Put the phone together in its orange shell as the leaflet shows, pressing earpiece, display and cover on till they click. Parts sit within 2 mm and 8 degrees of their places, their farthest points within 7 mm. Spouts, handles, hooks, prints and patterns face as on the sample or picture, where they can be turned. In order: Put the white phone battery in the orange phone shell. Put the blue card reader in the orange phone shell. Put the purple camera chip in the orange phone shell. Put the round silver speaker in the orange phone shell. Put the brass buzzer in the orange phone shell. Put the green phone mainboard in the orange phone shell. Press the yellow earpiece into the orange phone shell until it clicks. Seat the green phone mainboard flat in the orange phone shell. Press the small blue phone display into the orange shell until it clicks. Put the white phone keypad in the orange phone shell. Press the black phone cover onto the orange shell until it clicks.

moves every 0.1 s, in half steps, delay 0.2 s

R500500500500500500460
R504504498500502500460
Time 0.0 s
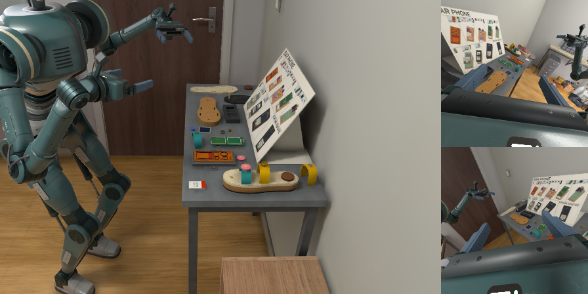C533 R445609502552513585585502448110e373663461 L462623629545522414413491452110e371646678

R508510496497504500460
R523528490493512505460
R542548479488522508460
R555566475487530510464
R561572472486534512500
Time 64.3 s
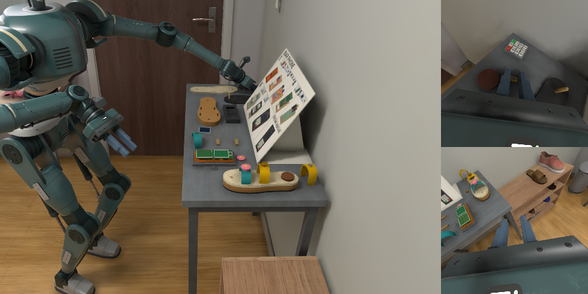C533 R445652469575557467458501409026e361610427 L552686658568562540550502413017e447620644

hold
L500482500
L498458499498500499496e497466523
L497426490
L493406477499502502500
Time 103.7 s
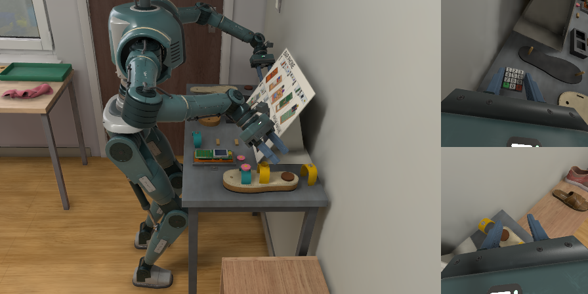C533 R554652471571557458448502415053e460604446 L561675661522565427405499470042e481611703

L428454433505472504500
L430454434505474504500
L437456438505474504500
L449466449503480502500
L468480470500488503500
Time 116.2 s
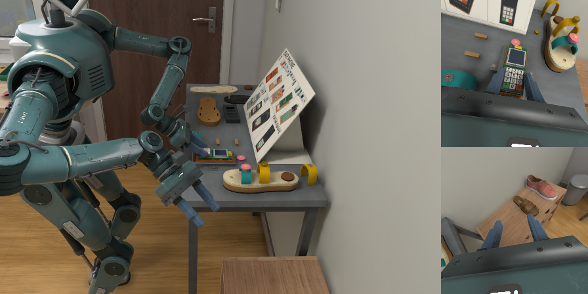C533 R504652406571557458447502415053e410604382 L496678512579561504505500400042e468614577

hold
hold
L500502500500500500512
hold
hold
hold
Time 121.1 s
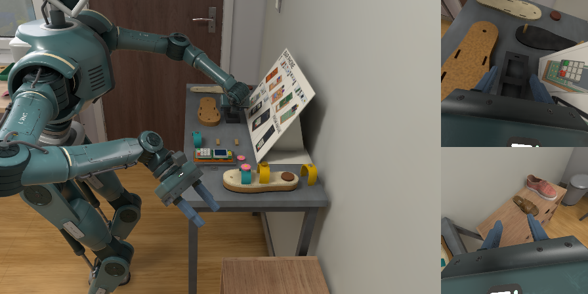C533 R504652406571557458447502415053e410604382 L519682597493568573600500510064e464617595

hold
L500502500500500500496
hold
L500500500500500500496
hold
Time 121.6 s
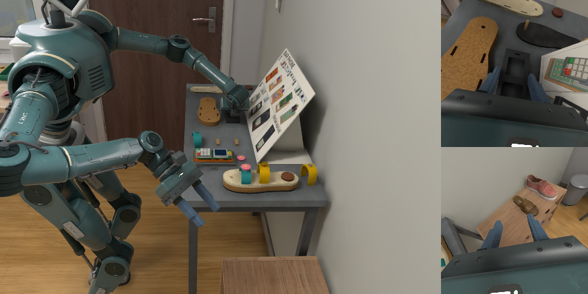C533 R504652406571557458447502415053e410604382 L519684597493568573600500510057e464618594

hold
L500490500
L500478497
L499466494500504500500
L499462489500508500500
L495468473500518500500
L491478457500528500500
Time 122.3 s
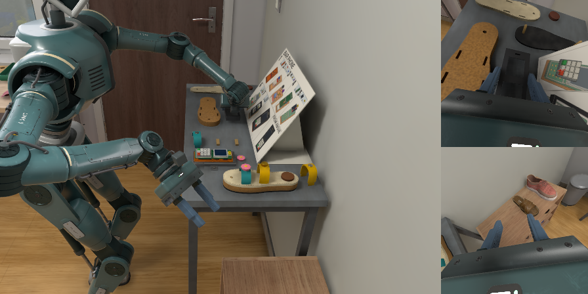C533 R504652406571557458447502415053e410604382 L519678596495568573600500507057e464614597

L488484447502536501500
L488486444502538501500
L488486442500538500500
L486486440499538502500
L488484442499538502500e502476501
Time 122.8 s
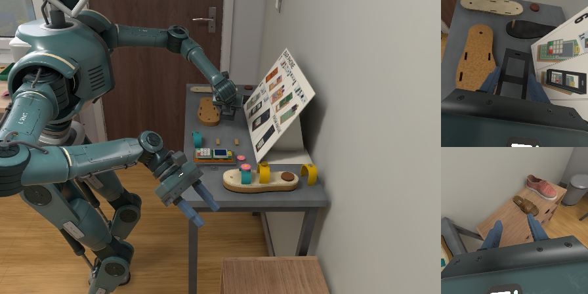C533 R504652406571557458447502415053e410604382 L516673583517568572597500476057e464610600

Re500498500 L489484440500538500500
L489486440500540500500
L489486440500540500500
L488486442500538500500
L487484439500538500500
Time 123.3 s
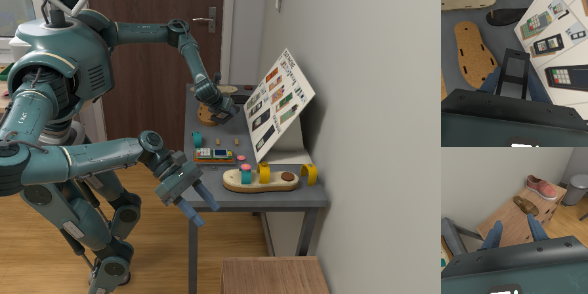C533 R504652406571557458447502415053e410604382 L513669567541568561583501444057e465604599

L487486439499538502500
L488486442499540502500
L489484440500540500500
L486484440500540500500
L487486439500538500500
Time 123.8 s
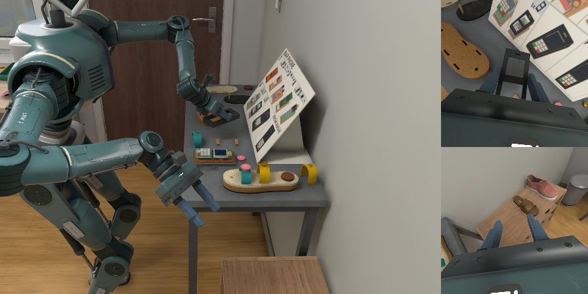C533 R504652406571557458447502415053e410604382 L510665551559568543558501418057e465600597

L487486439500538500500
L487486439500538500500
L486486440500538500500
L486496440498538499500e502488491
L487510446499536502500
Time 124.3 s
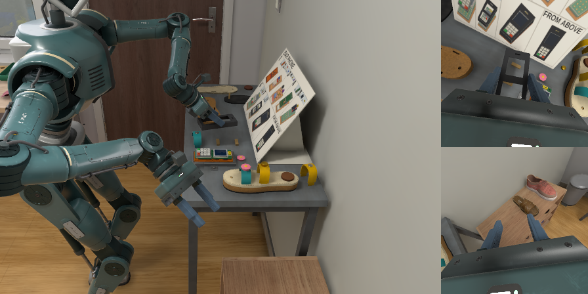C533 R504652406571557458447502415053e410604382 L506662535570568520526501404057e466597595

L491526460499528502500
L494534472500518500500
L497528488500508500500
L498516496
L500506500
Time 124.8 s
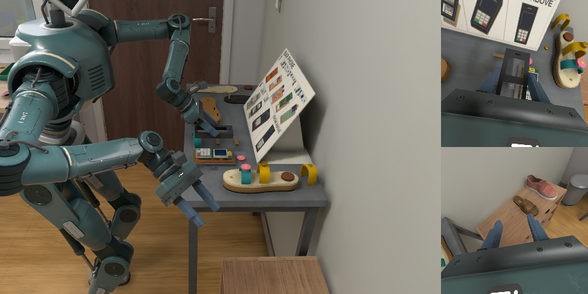C533 R504652406571557458447502415053e410604382 L504667526573569504505501400057e466599593

hold
hold
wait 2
L501500486
L502500468
L503504448
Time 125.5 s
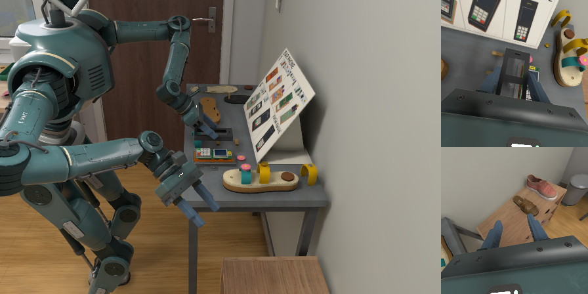C533 R504652406571557458447502415053e410604382 L504668526572569504505501400057e467600592

L503512438498502499500e510512442
L501524447
L500534467
L501536486500500500500
L501532496
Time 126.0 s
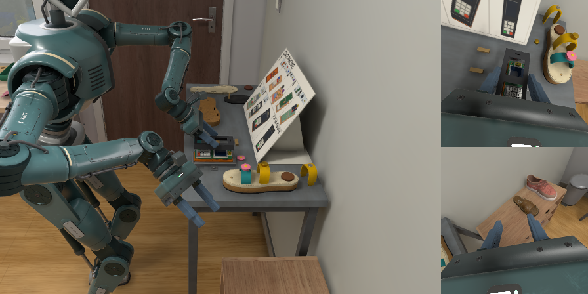C533 R504652406570557458447502415053e410604382 L504670514573568503505500400057e469603582

L500526500
L499520502
L500514500
L500510500
L500506500
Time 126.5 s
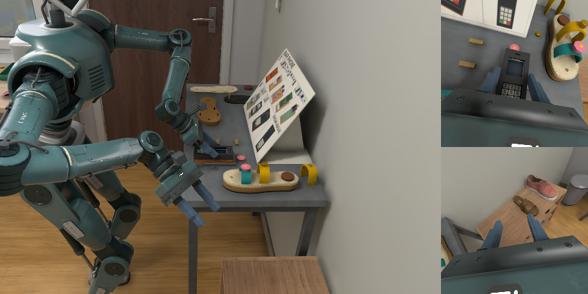C533 R504652406571557458447502415053e410604382 L504678512573568503504500400057e469608579

hold
hold
hold
L499500502
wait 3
L499502502
hold
L500504500
hold
hold
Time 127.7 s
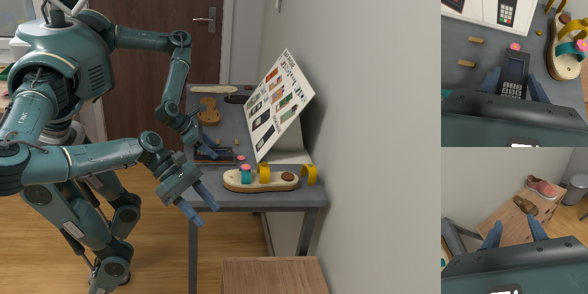C533 R504652406571557458447502415053e410604382 L504679512573568503505500400057e469609579

L501502498
L501500498
hold
hold
L503500500
hold
L501502498
L500504500
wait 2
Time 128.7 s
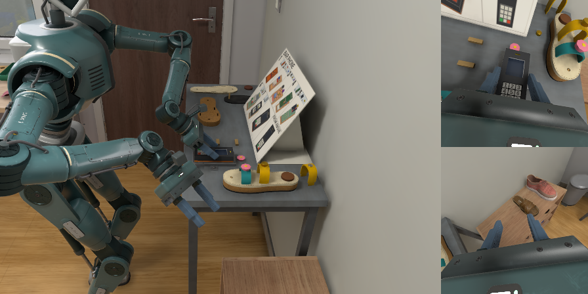C533 R504652406571557458447502415053e410604382 L505679512573568503505500400057e469609578

L497508500500500503505
L497514500
L497518500499500504500
L496520502501500506500
L496522502
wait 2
L496526502499500507492
L496530502
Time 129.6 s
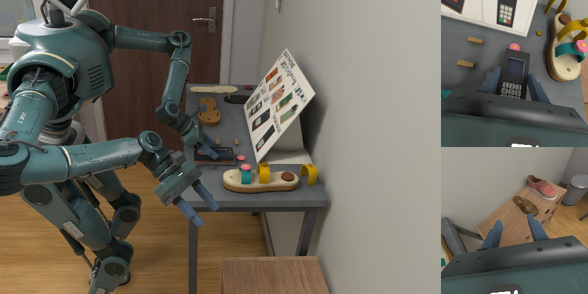C533 R503652406571557458447502415053e410604382 L505679512573568504505500400057e468610578

L495538503501500508500
L495544503501502511500
L495548503
L495550503e499512494
Le498516499
hold
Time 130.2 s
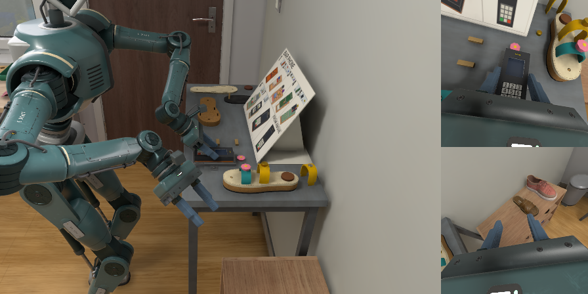C533 R503652406571557458447502415053e410604382 L505679512573568504505500400057e469610578

hold
hold
L496542502
L496534502501502508500
L497522500501502506500
L497510500500502503500
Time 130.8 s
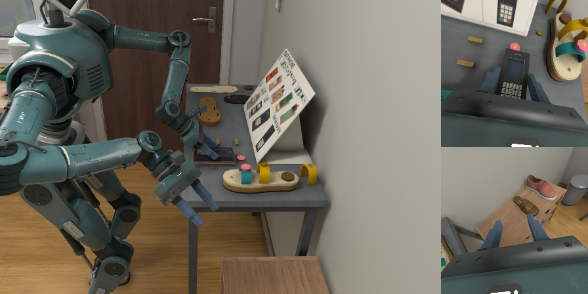C533 R503652406571557458447502415053e410604382 L505679512573568504505500400057e469610578

L500504500
L500500500502500501523
hold
hold
hold
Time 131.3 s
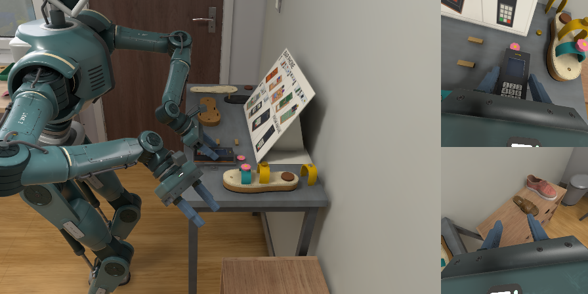C533 R504652406571557458447502415053e409604382 L505679512573568504505501400071e469609578

hold
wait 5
L500490500
L500474500
L499450502e502464514
L496430505498502499500e502452517
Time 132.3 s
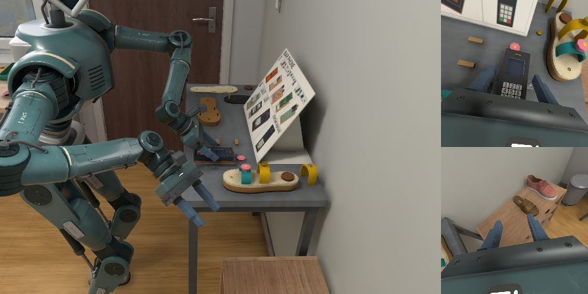C533 R504652406571557458447502415053e410604382 L505679512573569504505501400080e469609578

L486424517498508499500e496444538
L471430536500516500500
L454450558500524500500
L442470574500530500500
L435490582502534501500
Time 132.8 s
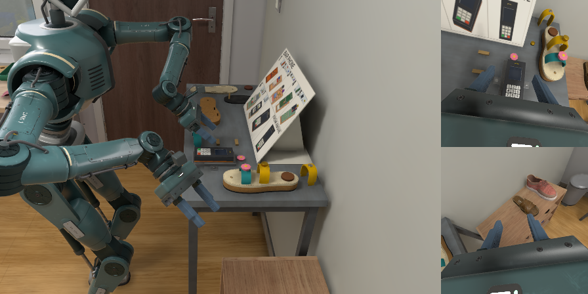C533 R504652406571557458447502415053e410604382 L501662516573568499499500400080e468597586

L434498583502534501500e441480616
L438502576500530500500e433484613
L445502566500526500500
L465502544500518500500
L481502524500510500500
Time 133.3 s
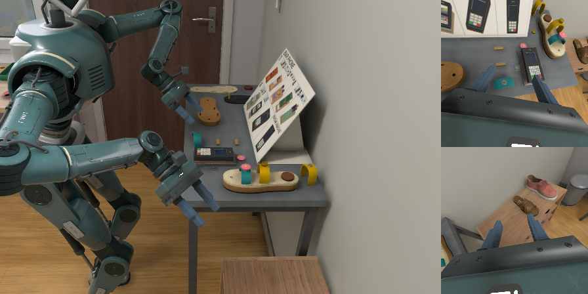C533 R504652406571557458447502415053e410604382 L485658536570569479471500404080e455591617

L494502508502504501500
hold
L502500501500500500500
hold
L500502500
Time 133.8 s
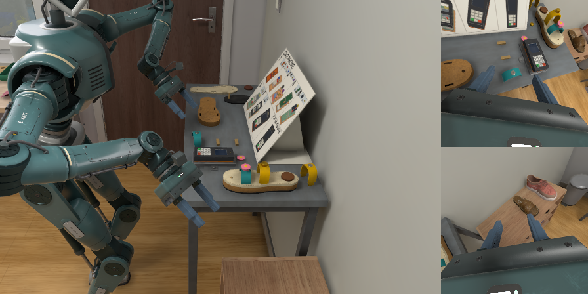C533 R504652406571557458447502415053e410604382 L480658542567569473462500408080e446591627

hold
hold
hold
hold
hold
